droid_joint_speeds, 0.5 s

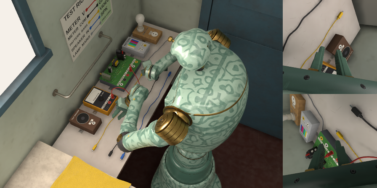R joints 36 39 -75 105 45 -123 58, 418 -283 120, 45 -53 -72, -58 44 -69, 26. L joints 41 10 -80 92 58 -141 69, 412 85 130, 46 45 -77, 68 38 63, 26. Torso joints 437. Base. Camera -170 820 1684, 28 -49 -82, -89 -46 -3

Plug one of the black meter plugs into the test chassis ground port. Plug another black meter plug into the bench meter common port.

[0.02, -0.28, 0.09, -0.33, 1.02, -0.80, -0.65, 0.77, 0.11, 0.30, 0.02, -0.04, 0.94, -0.22, -0.81, 0.77, 0.000, 0.000, 0.000, 0.000]
